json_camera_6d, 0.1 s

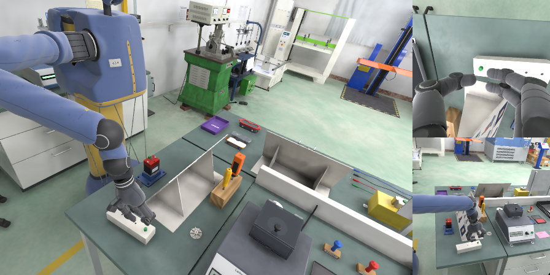R -239 297 785, 11 84 53, -85 -20 49, 18, tips 0 -21 158, 15 19 160, -15 20 160. Base. Camera 826, 15 -81 -57
{"arm": {"position": [-0.239, 0.297, 0.785], "rotation": [-0.514, 0.505, -0.694, -0.851, -0.198, 0.486], "gripper": 0.018, "thumb": [0.000, -0.021, 0.158], "index": [0.015, 0.019, 0.160], "middle": [-0.015, 0.020, 0.160]}, "base": [0.000, 0.000, 0.000]}

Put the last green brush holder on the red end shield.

{"arm": {"position": [-0.240, 0.299, 0.787], "rotation": [-0.312, 0.435, -0.844, -0.948, -0.082, 0.308], "gripper": 0.018, "thumb": [0.000, -0.021, 0.158], "index": [0.015, 0.019, 0.160], "middle": [-0.015, 0.020, 0.160]}, "base": [0.000, 0.000, 0.000]}
